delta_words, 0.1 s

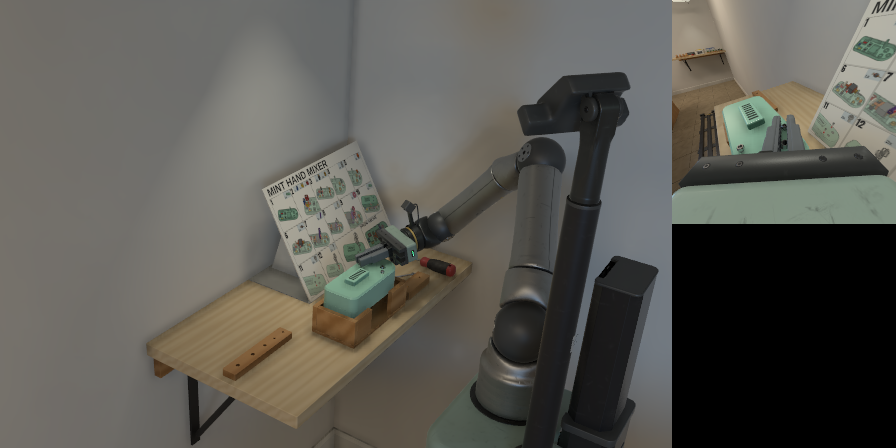R 100 950 1727, -87 21 -44, -44 2 90, 8. Base. Camera 1080, 2 44 90, 100 -4 0

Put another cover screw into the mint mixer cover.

R down 1 tipaway 0 open 15 B500500500
